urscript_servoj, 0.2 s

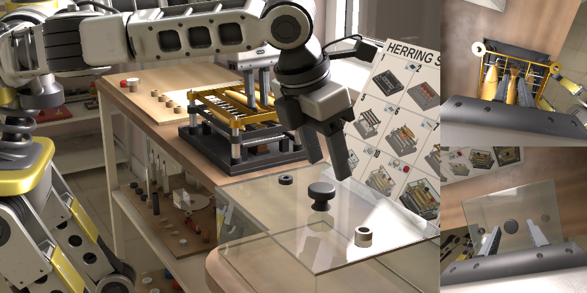R joints 116 58 -115 44 -67 84 -39, 537 -537 203, 28 12 -95, 39 -92 0, 55. L joints 95 10 -90 74 -85 87 -2, 495 -19 129, 4 -10 -99, -92 -40 0, 21. Torso joints 400. Base. Camera 365 -1313 539, 3 93 -37, 100 -5 -3
servoj([2.0191, 1.0141, -2.0114, 0.7737, -1.1738, 1.4576, -0.6814]) # right
rq_move(128) # right
servoj([1.6658, 0.1666, -1.5673, 1.2928, -1.4818, 1.5106, -0.0286]) # left
rq_move(207) # left
set_torso([0.400])
set_base([0.000, 0.000, 0.0000])

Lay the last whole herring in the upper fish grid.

servoj([2.0209, 1.0152, -2.0119, 0.7773, -1.1753, 1.4577, -0.6791]) # right
servoj([1.7076, 0.2288, -1.5399, 1.3264, -1.4495, 1.5589, -0.0519]) # left
set_base([0.000, 0.000, -0.0001])
